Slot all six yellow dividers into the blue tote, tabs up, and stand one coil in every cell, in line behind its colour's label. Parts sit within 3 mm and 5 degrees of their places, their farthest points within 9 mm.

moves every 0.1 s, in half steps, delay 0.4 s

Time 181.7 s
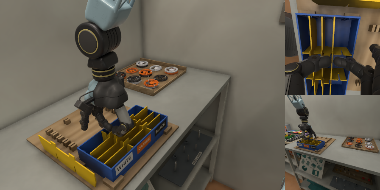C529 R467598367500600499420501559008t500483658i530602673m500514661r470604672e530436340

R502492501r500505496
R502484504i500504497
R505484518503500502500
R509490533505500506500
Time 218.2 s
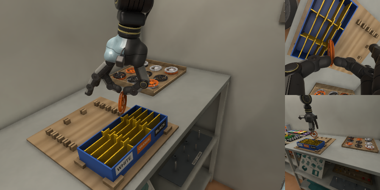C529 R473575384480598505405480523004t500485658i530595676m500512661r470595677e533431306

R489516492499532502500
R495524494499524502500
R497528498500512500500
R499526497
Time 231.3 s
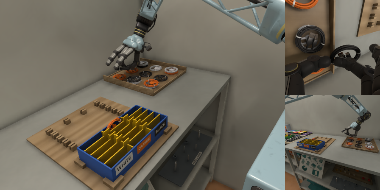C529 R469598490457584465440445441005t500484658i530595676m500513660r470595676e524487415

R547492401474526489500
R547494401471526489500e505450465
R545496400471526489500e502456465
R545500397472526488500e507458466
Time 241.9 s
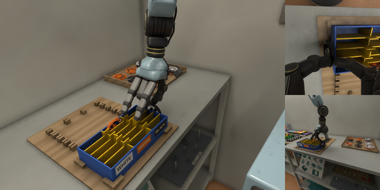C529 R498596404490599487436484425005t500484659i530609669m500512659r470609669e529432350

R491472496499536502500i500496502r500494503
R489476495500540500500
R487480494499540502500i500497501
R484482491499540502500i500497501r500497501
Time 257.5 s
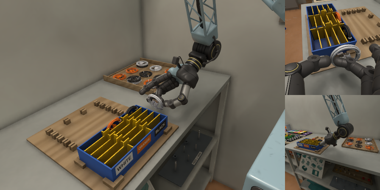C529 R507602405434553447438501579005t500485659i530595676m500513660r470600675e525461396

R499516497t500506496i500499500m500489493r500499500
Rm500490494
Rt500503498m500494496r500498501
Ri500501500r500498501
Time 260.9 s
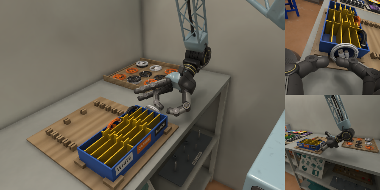C529 R509606404446555436417478551013t500481657i530624658m500517660r470624657e522465397

R490480500525470505500
R487482501525470505500e496466453
R486482500525470505500e495468451
R487482498525470505500e500468451
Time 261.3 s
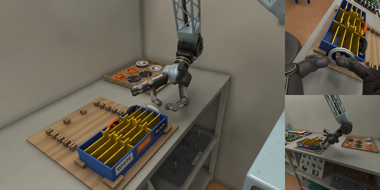C529 R507602405458564436409468527013t500481657i530622659m500517660r470624657e521458389

R485482497524470507500e503466453
R486482495524472507500e506466453
R485486497525472505500e506466453
R486486495527470507500e509466452
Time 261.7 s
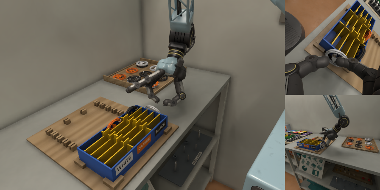C529 R505599405468574441408461501013t500481657i530622659m500517660r470624657e521451380

R486486495527470507500
R486488495525470505500
R487490494525472505500
R487492494525470505500
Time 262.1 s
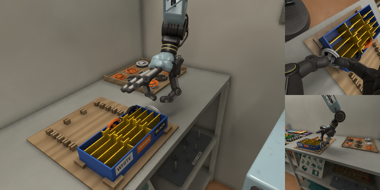C529 R502596405476582449412459476013t500481657i530622659m500517660r470624657e522444371

R490492493525470505500
R490494493525470505500
R492496494525472505500
R493498495524474507500e515480464
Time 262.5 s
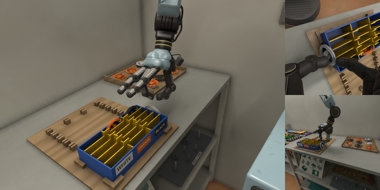C529 R500594404481589460422461451013t500481657i530622659m500517660r470624657e525438362

R496498495518480505500e512486472
R498498496512488504500
R498498499506494502500
hold
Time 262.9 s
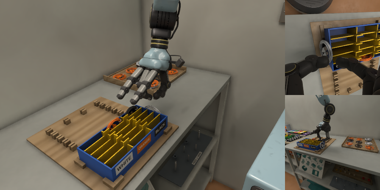C529 R498593403484595472436469430013t500481657i530622659m500517660r470624657e529434355

hold
R498508499503502495500
R498514499507502493500
R497524498511502491500
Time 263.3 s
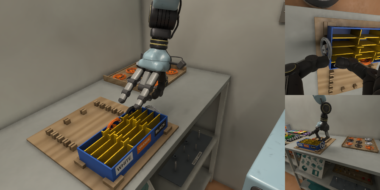C529 R498592403484596478443473422013t500481657i530622659m500517660r470624657e530432353

R497528498513502492500
R498528499510502492500
R498524499
R500516500
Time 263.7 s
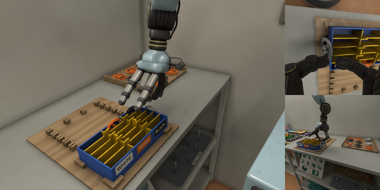C529 R497594403487597481442477422013t500481657i530622659m500517660r470625657e528433351

R502510501
hold
R500502500
hold
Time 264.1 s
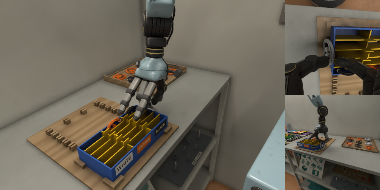C529 R497600403491599487440484422013t500481657i530622659m500517660r470624657e524435350

hold
Rt500503500i500502498m500497500
Rt500505500m500495500
hold
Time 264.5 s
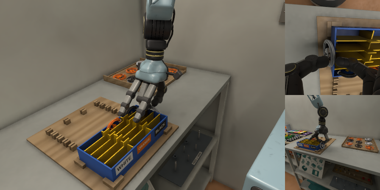C529 R497601403491599487440484422013t500481657i530622659m500517660r470624657e524436351

Rt500504500i500503497m500495500
Rt500499500m500499499
Rt500501499i500502498m500495497r500497502
R502498501i500499500r500495505
R503490502t500503499i500499501m500495498r500495505
R505476506t500503498i500499501m500495498r500494505
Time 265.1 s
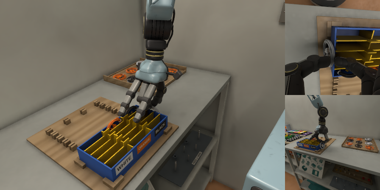C529 R497601403491599487440484422006t500484658i530621660m500514661r470624657e524436351

R507456507t500504498i500499500m500495498e524478480
R507442507501502503500t500505497i500498501m500494497r500496503e532472471
R503432502501506503500i500497502m500493496r500493505
R496438495500516500500t500505497i500492505m500492496r500492505
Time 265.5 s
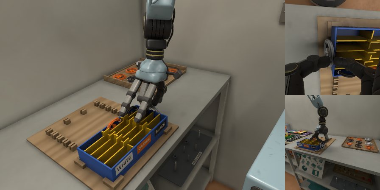C529 R498599403491599487440484422005t500484658i530617663m500512660r470621661e525435350

R488452489500528500500t500506497m500491496r500492505
R479468481499536502500i500492505m500490495r500493505
R474476475499540502500t500507496i500492505r500492505
R467478467499540502500t500508496i500492505m500488494r500492504
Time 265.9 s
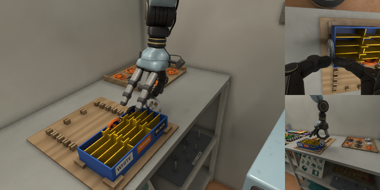C529 R498588404489599488438483423004t500484658i530615665m500512660r470613666e533428344

R461482461499540502500i500492505r500496502
R456484455499540502500i500493504r500496502e506492453
R451484451499540502500r500495502e504494449
R446484445499540502500e504494449
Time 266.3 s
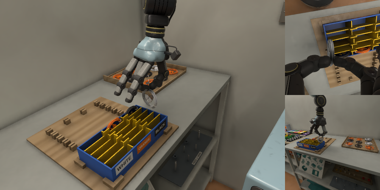C529 R494581400486598491421483442004t500484658i530605671m500512660r470604672e537425337

R441488444501540503500e503496451
R442490443499540504500e498500447
R441492442499540504500e494504445
R442494443499542502500e490506444
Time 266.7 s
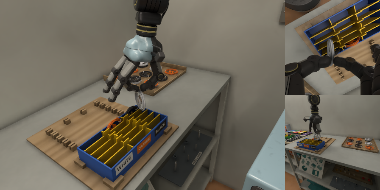C529 R485578391483598495408482466004t500484658i530598675m500512661r470597675e538424327

R444496444499542502500e487510442
R444496447501540503500e483512440
R449498450499540504500e480516437
R454502454498540503500e477520438
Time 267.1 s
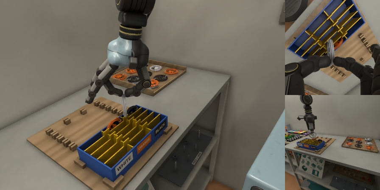C529 R473576379480598500402480494004t500484658i530597676m500512661r470595676e537424316

R461504461499540502500e477524438
R467504467501540503500
R472506473501540503500
R480514479499536502500
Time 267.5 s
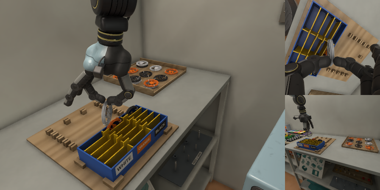C529 R462575369480598506405479523004t500484658i530597676m500512661r470595676e532428303

R486522485499528502500
R492526494501518503500
R498526499
R500520500
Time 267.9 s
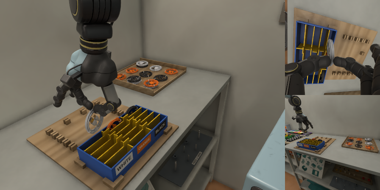C529 R456576363481598511415478548004t500484658i530597676m500512661r470595676e528433291

hold
hold
hold
hold
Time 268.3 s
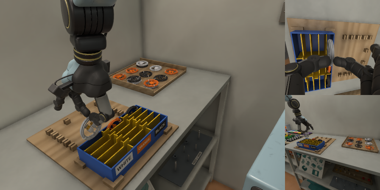C529 R454582362481597513421477557004t500484658i530597676m500512661r470595676e524436289

R497504508498502496500
R493508514496502495500
R490514515e468520500
R492520509498500496500e473518501
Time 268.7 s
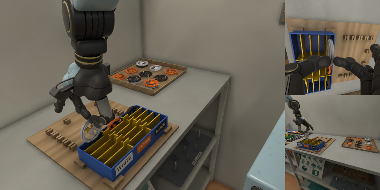C529 R454582362481597513421477557004t500484658i530597676m500512661r470595676e524436289

R498530503e474518506
R499540502500500500500e475516512
R501546503
R500546500
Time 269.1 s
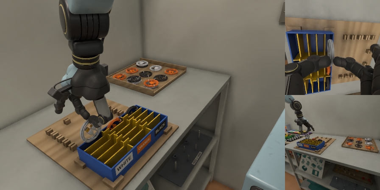C529 R453585364484598512421480558004t500484658i530597676m500512661r470595676e519439290

R500542500
R500534500
R502522501
R503514499
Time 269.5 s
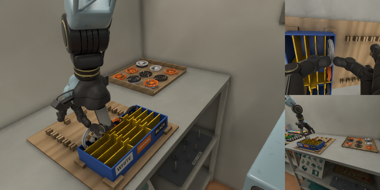C529 R452594364485598512421481558004t500484658i530597676m500512661r470595676e513443292

hold
hold
R500504500
hold
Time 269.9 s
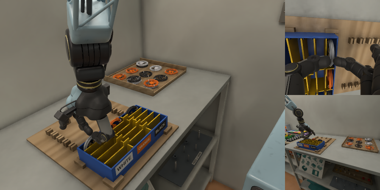C529 R452599364484598512421480558004t500485658i530597676m500512661r470595676e510444295

hold
Rt500504498m500494497
Rt500500501m500499500
Rt500499500m500501500
hold
Rt500498500m500502500
Rt500498500
R500496500t500498500m500502500
R500490500
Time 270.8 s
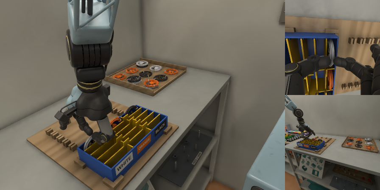C529 R452599364484598512421480558005t500484658i530597676m500512660r470595676e510445295

R502480501500504500500i500506497r500507497
R502468504500508500500t500501500i500516491r500518490e513498475
R502466511501518498500t500499500i500521487m500502500r500520488e506506463
R500476517501528496500i500518487r500518488e492520458
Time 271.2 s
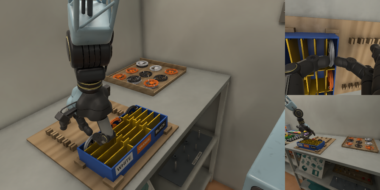C529 R452599364484598512421480558009t500482658i530597676m500514660r470595676e510444294

R501488523501538496500i500511491r500513490e480534455
R502492526503542495500i500508493r500509493e474542453
R504490529503542495500i500508493r500506495e473542459
R503490534502540494500i500505496e467544470
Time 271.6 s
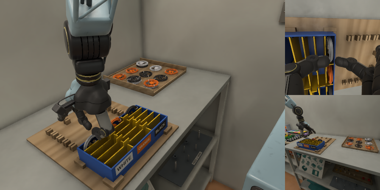C529 R453593365486598513426481565010t500482658i530614666m500516660r470612666e512445289

R504494547501540496500i500505496e461546483
R504496554501542496500
R507498561501542496500
R506498565501540496500
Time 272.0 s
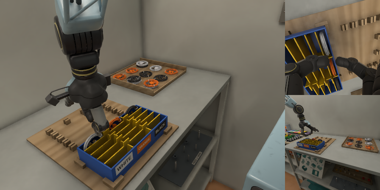C529 R453591371494598518447482583012t500481658i530621660m500517661r470623658e506453281

R508498569501540496500
R509500572501540496500e451552532
R508502579501542496500e449554542
R509504585499542494500e448552554
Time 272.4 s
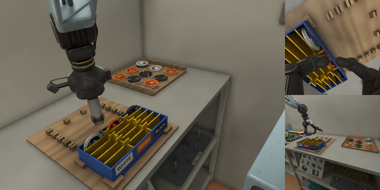C529 R455590382502598518473483595012t500481658i530623658m500517661r470624657e497463282

R512502588498540496500e450548568
R512504591498540496500
R509506592498540496500
R509508592498542496500
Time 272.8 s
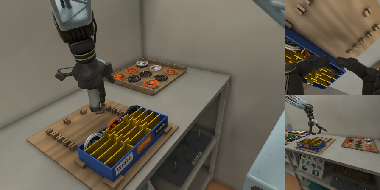C529 R456590397511598516501483599012t500481658i530623658m500517661r470624657e487473291

R510508595499542497500e465550593
R511508596499540497500e471550594
R511508596497540498500e476550601
R513510597497540498500
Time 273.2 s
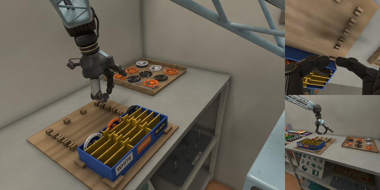C529 R458591415518598510529485594012t500481658i530623658m500517661r470624657e478483307

R515510598497542498500
R513512597497540498500
R513512594497540501500e503544614
R512512591497540501500e510542612
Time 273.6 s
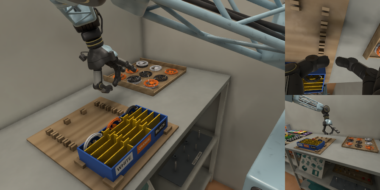C529 R461593434523597503555485582012t500481658i530623658m500517661r470624657e473493328

R512512588497542501500e517540612
R511514586496542499500e524542612
R512514584494542501500e531542609
R512514581496540502500
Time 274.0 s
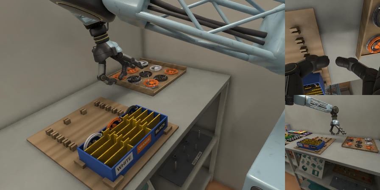C529 R463595453524597493576485563012t500481658i530623658m500517661r470624657e473502351

R511514578496540502500
R510514570496540502500
R509514565496542502500
R509514557496542502500
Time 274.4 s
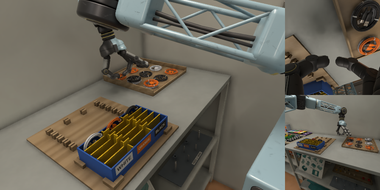C529 R465598470522596483591486539012t500481658i530623658m500517661r470624657e479511374

R508514555496540502500
R508514552497540505500
R505510542497534505500
R506508531498524503500
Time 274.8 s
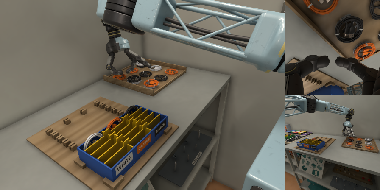C529 R467601484516596475598486511012t500481658i530623658m500517661r470624657e489517393

R503504517499512502500
hold
R500498500
R498500499
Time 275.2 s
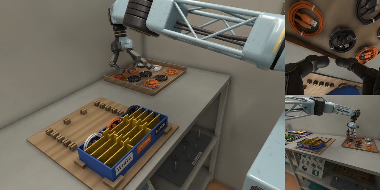C529 R468603493508595469598487487012t500481658i530623658m500517661r470624657e499522406

hold
hold
hold
R501506503e498514499
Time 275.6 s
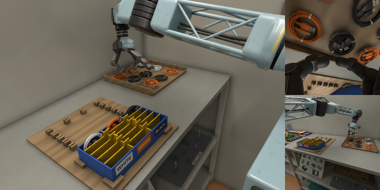C529 R469604495506595469598488483012t500481658i530623658m500517661r470624657e499522407

R501516503500498500500e499520502
R502530504500496500500e501524503
R502536504500494500500e504522508
R502536504
R499530502
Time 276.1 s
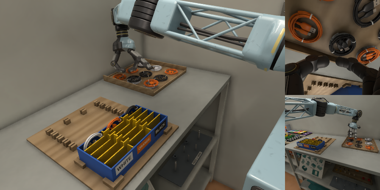C529 R469605495507595469598488484012t500481658i530623658m500517661r470624657e499524407

R499520502
R500514500
hold
hold
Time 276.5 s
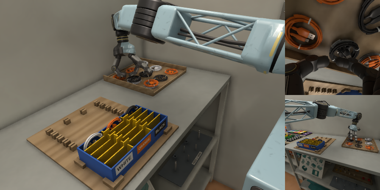C529 R469612496507595469598488486012t500481658i530623658m500517661r470624657e500529408

hold
Rt500504500m500497501
Rt500505500m500496501
Rt500505500m500496501
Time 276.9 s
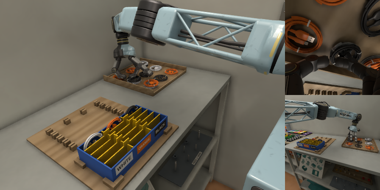C529 R469613496507595469598488486012t500481658i530623658m500516659r470624657e500529409

Rt500505500m500496501
Rt500500499m500500501
Rt500502498i500500499m500496498r500498502
Rt500504496i500496503m500491495r500493506
Rt500506496i500493506m500489494
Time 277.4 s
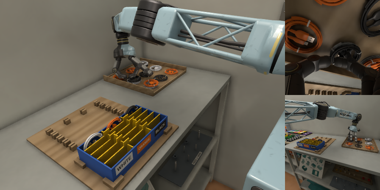C529 R469613496507595470598488486005t500485659i530623658m500514660r470624657e500529409

R500498500500498500500i500493506r500492506
R500490500t500507496i500494504r500492506
R501480496504492501500i500495504m500489494r500492506
R502474490509482501500t500506496i500495503m500490495r500492505
R504472481513472502500t500505497i500494504m500491496r500492505
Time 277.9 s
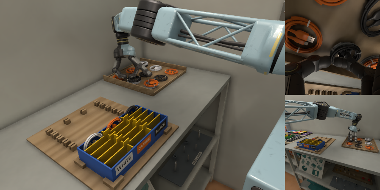C529 R469613496508595470598488486005t500485658i530615665m500513659r470618662e500529408

R508472479519466501500t500506496i500495503m500490495r500492505
R509474477520464502500t500507496i500495503m500489494r500492505
R508474474522462500500r500492504e442462408
R510476475519464501500i500497501m500488494
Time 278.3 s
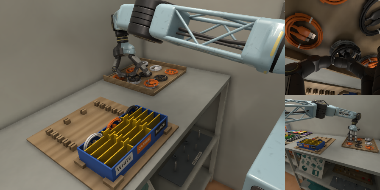C529 R469610495509596474599489494005t500485658i530609670m500513660r470609669e494523401

R512480469519464501500i500498501
R515478464519462504500i500497501r500496501
R518480454520462506500i500496502m500488493
R520482450519464508500
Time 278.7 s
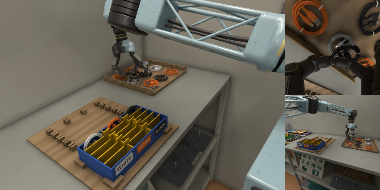C529 R471605490511599490598491518005t500485658i530603673m500513660r470599674e483514384

R522484447516464509500i500496502e484442411
R524484448516464509500
R525486447516464509500
R527486443515464510500
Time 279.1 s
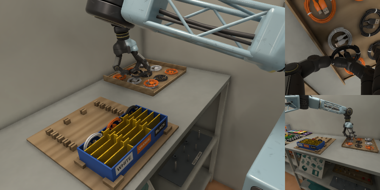C529 R474601483507600505590491542005t500485658i530599674m500513660r470594676e478502365

R529488440514464512500e522420444
R529490437512464514500e529418455
R530492436512464514500e538416466
R532492437510464514500e546416479
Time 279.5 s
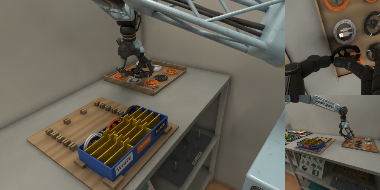C529 R478598473497598517578491562005t500485658i530596676m500513660r470594676e478488351

R532492437510464514500e550422488
R530494436509464516500e550430498
R530496436507462517500e547440506
R532498437505462518500e541452514
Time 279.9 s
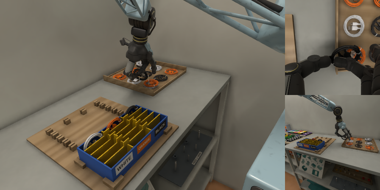C529 R484596460482595524560492579005t500485658i530596676m500513660r470594676e486471343

R529498437505462518500e537464521
R529500437502462518500e531472529
R529502437502462518500e526482535
R529502437501462520500e522488542
